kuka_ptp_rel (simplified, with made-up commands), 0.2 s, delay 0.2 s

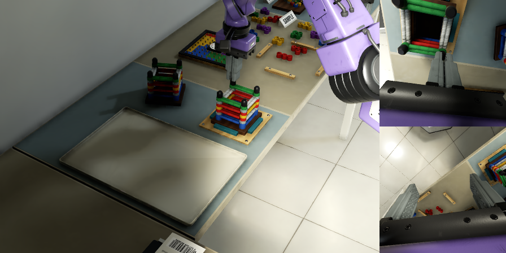R joints 151 10 56 112 -13 -73 88, 359 8 1041, 0 0 -100, 0 100 0, 94. L joints 142 10 7 105 -7 -46 -34, 498 240 900, 0 0 -100, 88 48 0, 6. Torso joints 724. Base. Camera -454 886 1622, 69 -37 -62, -48 -88 0

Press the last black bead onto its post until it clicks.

R: PTP_REL {A1 -0.42, A2 -0.23, A3 -0.15, A4 -0.52, A5 -0.02, A6 -0.12, A7 -0.20}
L: PTP_REL {A1 5.86, A2 0.90, A3 -1.09, A4 4.52, A5 0.33, A6 -1.69, A7 0.27}
L: GRIP(85.9)
